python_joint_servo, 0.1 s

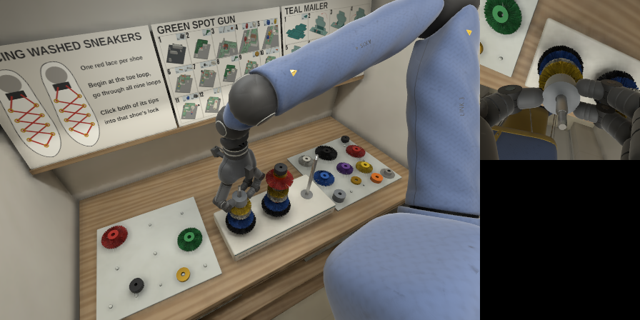R joints 143 33 -112 131 -68 40 -94, 507 -102 991, -3 -1 -100, 19 -98 1, 34, tips 0 -30 158, 15 27 160, -15 27 160. Torso joints 447. Base. Camera 152 131 1542, 61 -41 -68, -57 -82 -2
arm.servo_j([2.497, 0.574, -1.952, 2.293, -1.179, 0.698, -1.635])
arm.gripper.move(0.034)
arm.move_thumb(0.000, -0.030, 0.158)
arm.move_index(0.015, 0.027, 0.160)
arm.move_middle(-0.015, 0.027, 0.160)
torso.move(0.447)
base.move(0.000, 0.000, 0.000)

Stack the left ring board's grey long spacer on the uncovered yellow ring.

arm.servo_j([2.495, 0.577, -1.952, 2.296, -1.177, 0.693, -1.633])
arm.gripper.move(0.020)
arm.move_thumb(0.000, -0.024, 0.156)
arm.move_index(0.015, 0.022, 0.158)
arm.move_middle(-0.015, 0.023, 0.159)
